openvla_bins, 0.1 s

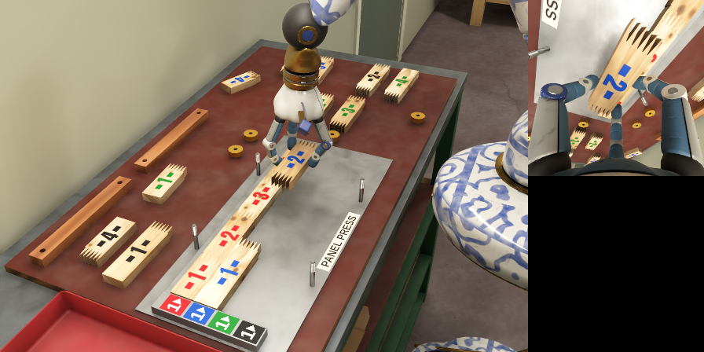R 57 -40 1124, -4 80 60, -89 -30 34, 53, tips 0 -36 147, 29 18 146, -28 18 146. Base. Camera 722, -3 -81 -58

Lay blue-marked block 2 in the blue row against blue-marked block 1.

121 140 111 128 127 127 69 128 128 128 128 128 128 128 128 128 128 128 128
